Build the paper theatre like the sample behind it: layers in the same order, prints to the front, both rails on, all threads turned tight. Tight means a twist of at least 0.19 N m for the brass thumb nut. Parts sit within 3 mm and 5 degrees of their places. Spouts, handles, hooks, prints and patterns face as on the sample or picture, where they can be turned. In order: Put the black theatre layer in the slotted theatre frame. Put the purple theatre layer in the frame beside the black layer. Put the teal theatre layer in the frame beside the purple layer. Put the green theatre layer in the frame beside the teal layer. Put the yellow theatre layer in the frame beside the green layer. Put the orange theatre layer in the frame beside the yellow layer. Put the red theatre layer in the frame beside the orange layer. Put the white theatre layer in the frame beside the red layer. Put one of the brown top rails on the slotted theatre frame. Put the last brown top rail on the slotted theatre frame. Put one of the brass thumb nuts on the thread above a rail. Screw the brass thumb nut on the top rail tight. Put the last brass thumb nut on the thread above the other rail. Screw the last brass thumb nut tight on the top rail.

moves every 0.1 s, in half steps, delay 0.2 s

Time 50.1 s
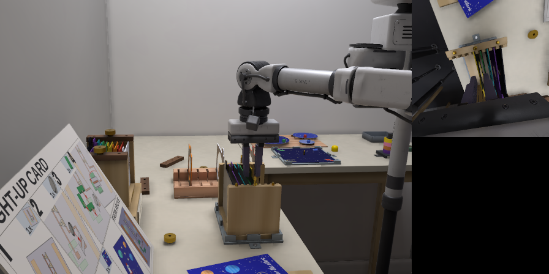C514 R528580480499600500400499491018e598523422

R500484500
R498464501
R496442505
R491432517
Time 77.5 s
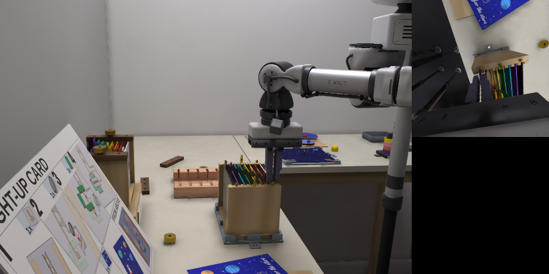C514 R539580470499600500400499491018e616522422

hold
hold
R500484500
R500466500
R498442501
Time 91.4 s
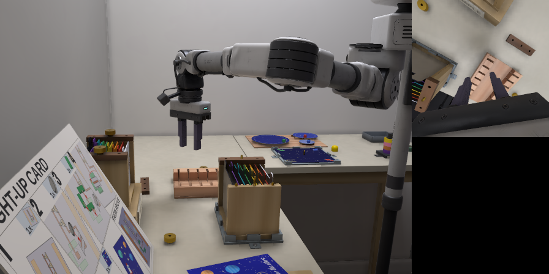C514 R488577527500600501419499558042e541513453

R442520535499462503500
R442520532499462503500
R442522532501462502500
R444522534501462502500
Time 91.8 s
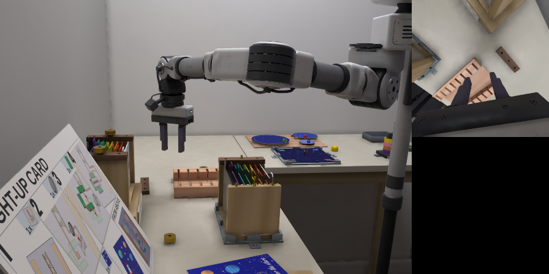C514 R475582535499600500405499532042e532515464

R445526533500464500500
R447530532500466500500
R449540528501468502500
R453548526499470503500
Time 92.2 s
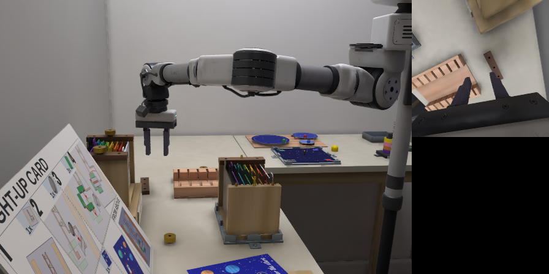C514 R463587542500600501400500505042e526520476

R464558522499476503500
R474564516501482502500
R485558509
R492546502500496500500
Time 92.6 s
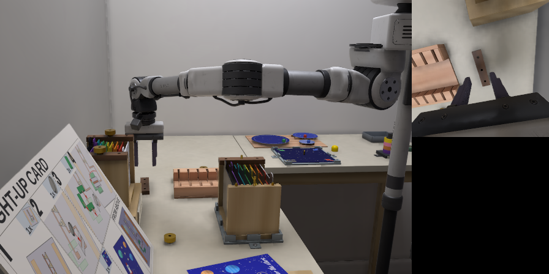C514 R455600547499600501401499487042e522527486

R498526501
hold
R502500499
hold
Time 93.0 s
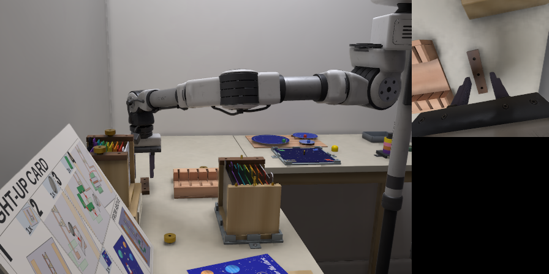C514 R454606547500600501401500485042e521530487

R500500500
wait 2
R503510501
R504520500
R504526500
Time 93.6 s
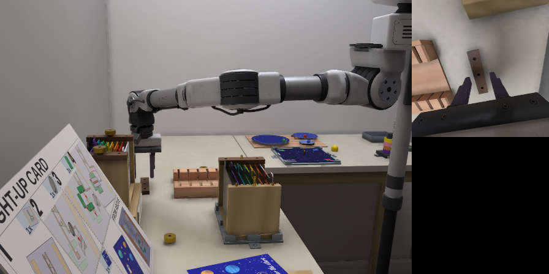C514 R454607547499600501401499485042e521531487

R502526499
R502524499
R500520500500502500500
R501512502
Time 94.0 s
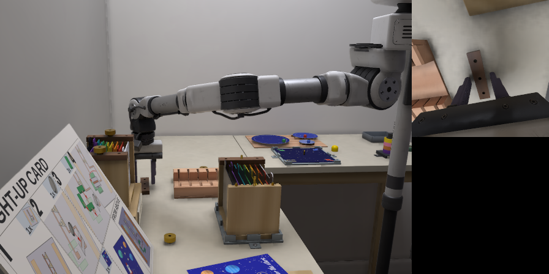C514 R455612547499600500401499485042e521533487

hold
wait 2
R500498500500500500460
R500498500500500500460
R500500500500500500460
